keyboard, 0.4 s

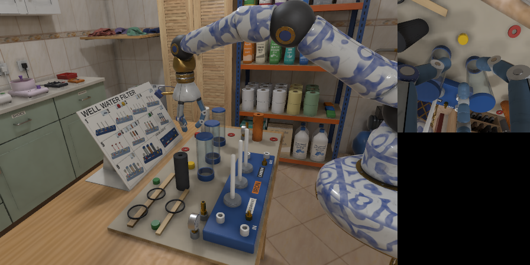R -47 326 793, 2 100 0, 45 0 89, 41, tips 0 -28 147, 25 14 147, -24 14 147. Base. Camera 1308, -2 41 91, 100 4 0

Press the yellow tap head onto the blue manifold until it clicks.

> a2 f92 e4
